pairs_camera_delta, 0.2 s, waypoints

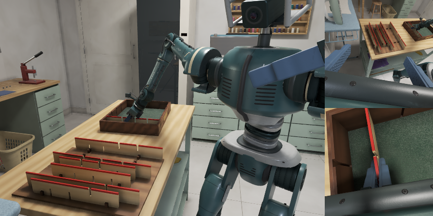R -209 81 1316, -61 71 35, 18 -31 93, 3. L 153 -51 315, -68 25 68, 64 -25 73, 110. Base. Camera 523, 0 -95 -31

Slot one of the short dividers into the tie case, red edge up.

R: position x=+0 y=+0 z=+0 grip=+15 | L: position x=+0 y=+0 z=+0 | base forward=+0 left=+0 turn_left=+0.0
